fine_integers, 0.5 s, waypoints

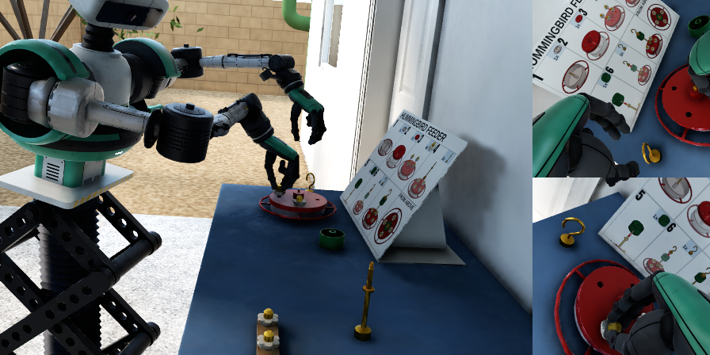R 441 221 70, 0 -1 -100, 91 42 -1, 7, tips 15 33 124, 24 54 125, 6 55 125, -10 43 56, -22 42 51. L 464 384 165, 1 0 -100, -94 35 -1, 34, tips 15 -22 125, 23 -71 126, 6 -72 126, -10 -40 66, -21 -39 60. Base. Camera 729 -1071 463, -24 93 -27, 96 26 7
44061,22131,6952,16918,26439,-168,669,1513,3279,12423,2418,5378,12519,554,5519,12534,-1014,4329,5621,-2192,4151,5090,46380,38408,16462,-17901,25746,-41,3401,1513,-2236,12472,2337,-7111,12567,571,-7164,12577,-976,-3997,6621,-2111,-3874,5978,0,0,0

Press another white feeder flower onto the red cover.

44089,22153,6395,16921,26438,-165,0,1527,4121,12204,2271,4961,12381,577,5003,12284,-1025,4352,5611,-2142,4116,5078,46371,38403,16465,-17902,25747,-42,3453,1505,-2259,12468,2334,-7107,12569,569,-7171,12574,-982,-4003,6564,-2085,-3869,5980,40,-32,-5
